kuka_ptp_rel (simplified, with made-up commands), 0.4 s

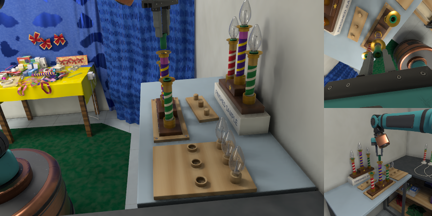R joints 9 15 71 0 94 -145, 803 -125 297, 0 1 -100, -70 -72 -1, 24. Camera 739 -896 430, 5 89 -45, 99 -9 -6

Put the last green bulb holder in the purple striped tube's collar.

PTP_REL {A1 -0.01, A2 -0.29, A3 2.70, A4 0.00, A5 -2.41, A6 0.02}
GRIP(0.0)
